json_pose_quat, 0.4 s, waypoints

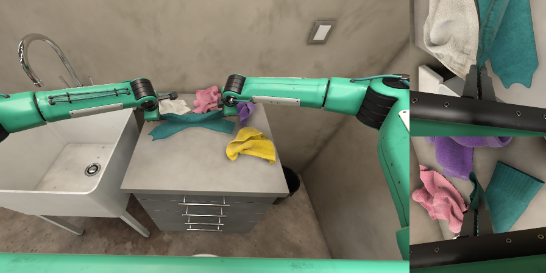R 740 -78 948, 50 7 -87, -86 -12 -50, 3. L 703 218 950, 49 6 -87, -86 -10 -49, 3. Base. Camera 135 2 1456, 66 1 -75, 2 -100 0
{"right": {"position": [0.740, -0.078, 0.948], "rotation": [0.195, -0.728, 0.635, -0.171], "gripper": 0.003}, "left": {"position": [0.703, 0.218, 0.950], "rotation": [0.191, -0.724, 0.641, -0.169], "gripper": 0.003}, "base": [0.000, 0.000, 0.000]}

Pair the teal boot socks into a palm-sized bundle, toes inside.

{"right": {"position": [0.719, -0.080, 0.926], "gripper": 0.000}, "left": {"position": [0.683, 0.216, 0.928], "gripper": 0.001}}
